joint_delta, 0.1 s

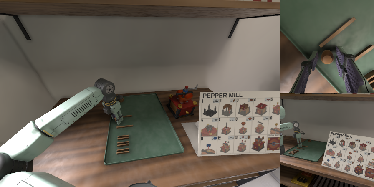R joints -85 95 76 116 80 94 -5, 633 177 32, 11 -5 -99, -47 -88 0, 42. Torso joints 608. Base. Camera 244 5 495, 82 5 -57, 6 -100 0

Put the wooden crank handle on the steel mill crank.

R500500500500500500500475 B500500500
